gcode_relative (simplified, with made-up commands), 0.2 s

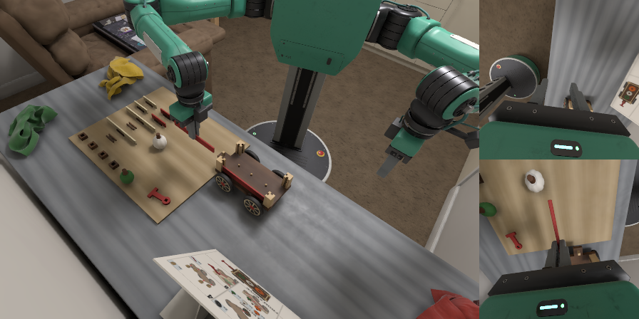R 625 -235 137, 1 0 -100, -94 35 -1, 4. L 620 264 230, 1 -2 -100, 93 -37 1, 46. Camera 1125 46 724, -61 -17 -78, -34 94 6

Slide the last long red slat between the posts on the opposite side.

T1 G91 G1 X-2.9 Y47.8 Z0.3 A0.0 B0.0 C0.0 S0.0
T2 G91 G1 X0.1 Y0.4 Z-0.2
